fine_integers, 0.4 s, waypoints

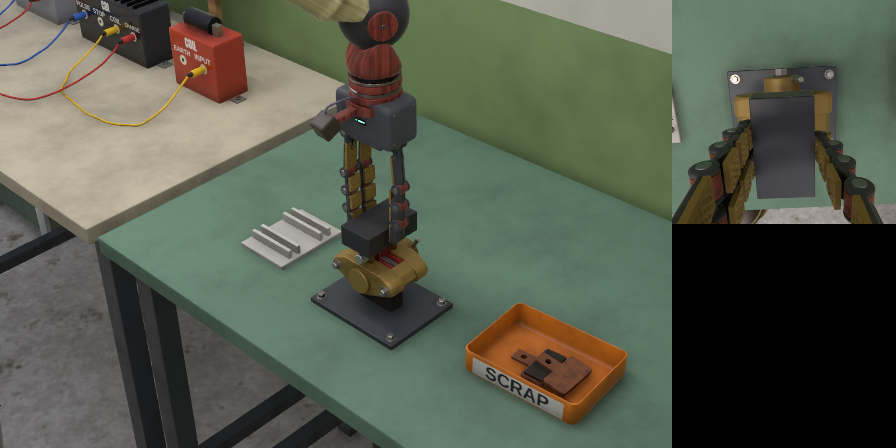R 706 -111 990, 0 0 -100, 34 -94 0, 49. Camera 230 -1146 1752, 31 77 -56, 92 -40 -4
70557,-11087,99008,30916,5496,32,4871

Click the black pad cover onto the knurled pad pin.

70559,-11104,97991,30947,5599,95,3963
